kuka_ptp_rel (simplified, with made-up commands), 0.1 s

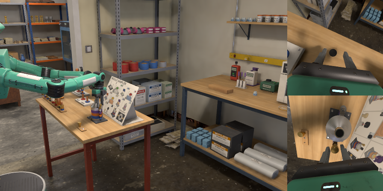R joints 77 30 -78 69 -103 91 -89, 728 -227 136, -1 -1 -100, 81 59 -1, 35. L joints 62 27 -61 59 -147 72 60, 837 326 65, 47 27 -84, 49 -87 -1, 58. Torso joints 705. Base. Camera 331 -2049 788, 36 88 -30, 93 -38 0

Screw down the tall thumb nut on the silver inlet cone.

R: PTP_REL {A1 0.34, A2 0.09, A3 -0.66, A4 0.03, A5 0.43, A6 -0.30, A7 -11.47}
